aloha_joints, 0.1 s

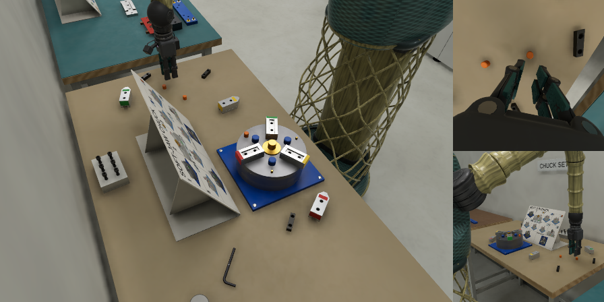R joints 125 27 -1 106 138 21 34, 665 -422 66, 0 0 -100, -30 -95 0, 26. Torso joints 803. Base. Camera 1217 496 832, -44 -47 -76, -74 68 1
[2.182, 0.468, -0.025, 1.853, 2.409, 0.360, 0.596, 0.23, 0.803, 0.000, 0.000, 0.000]

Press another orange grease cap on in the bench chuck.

[2.177, 0.468, -0.021, 1.846, 2.409, 0.362, 0.596, 0.23, 0.803, 0.000, 0.000, 0.000]
